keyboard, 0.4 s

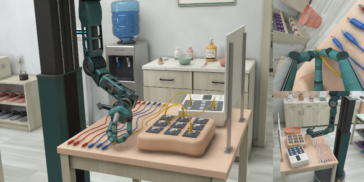R -99 508 1285, -19 65 -74, 17 76 63, 5, tips 0 -8 148, 10 6 150, -11 7 150. Base. Camera 552, -1 24 97, 100 4 0

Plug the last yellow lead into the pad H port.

> d3 r16 w10 i7 e5 l1 x5 thumb 0 3 -1 index -4 -2 -2 middle 4 -2 -2
